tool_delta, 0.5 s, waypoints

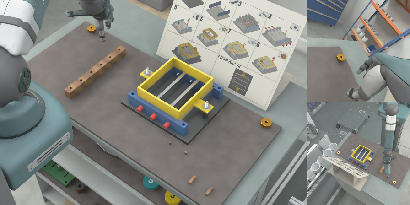R -161 1008 1230, 3 100 0, 20 -1 98, 30, tips 15 16 124, 15 77 126, 6 43 74. Base. Camera 1079, 0 74 67, 100 0 0

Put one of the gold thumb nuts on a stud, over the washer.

R573563511501504492499t500501500i500499500m500500501 B500500500
